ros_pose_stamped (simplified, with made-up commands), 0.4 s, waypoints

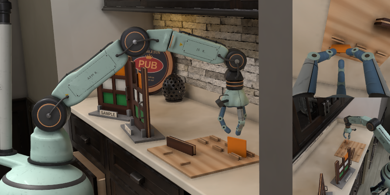R 413 -465 109, 0 1 -100, 57 82 0, 29, tips 0 -23 147, 20 11 147, -20 11 147. Base. Camera -1045 -1320 615, 74 64 -22, 65 -76 -5
pose: {position: {x: 0.4126, y: -0.4646, z: 0.1092}, orientation: {x: -0.301, y: -0.953, z: -0.003, w: 0.003}}
gripper: {position: 0.0295}
thumb: {thumb_x: 0.0000, thumb_y: -0.0229, thumb_z: 0.1470}
index: {index_x: 0.0195, index_y: 0.0112, index_z: 0.1465}
middle: {middle_x: -0.0197, middle_y: 0.0115, middle_z: 0.1466}
base: {forward: 0.0000, left: 0.0000, turn_left: 0.000}

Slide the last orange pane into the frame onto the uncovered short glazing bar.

pose: {position: {x: 0.4172, y: -0.4651, z: 0.0691}, orientation: {x: -0.302, y: -0.953, z: -0.002, w: 0.002}}
thumb: {thumb_x: 0.0000, thumb_y: -0.0225, thumb_z: 0.1470}
index: {index_x: 0.0196, index_y: 0.0114, index_z: 0.1465}
middle: {middle_x: -0.0195, middle_y: 0.0112, middle_z: 0.1465}
base: {forward: 0.0001, left: -0.0002, turn_left: 0.000}
